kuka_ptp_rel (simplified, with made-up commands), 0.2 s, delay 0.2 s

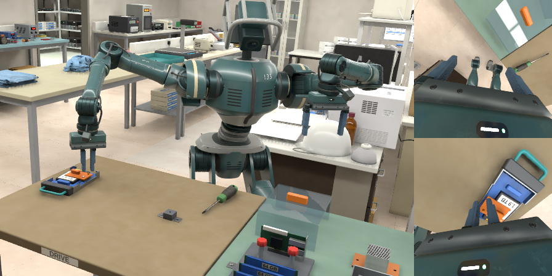R joints 31 112 -59 100 -74 62 157, 272 -593 65, 2 -1 -100, 22 -98 2, 16. L joints 109 29 -89 86 -74 101 -122, 486 126 259, 0 0 -100, 0 -100 0, 110. Torso joints 337. Base. Camera 1694 -521 640, -93 21 -31, 20 98 6

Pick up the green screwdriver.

R: PTP_REL {A1 -0.66, A2 -2.22, A3 3.57, A4 4.17, A5 -5.31, A6 1.06, A7 -12.03}
R: GRIP(55.4)
L: PTP_REL {A1 0.03, A2 0.00, A3 0.01, A4 0.06, A5 0.01, A6 0.01, A7 0.06}
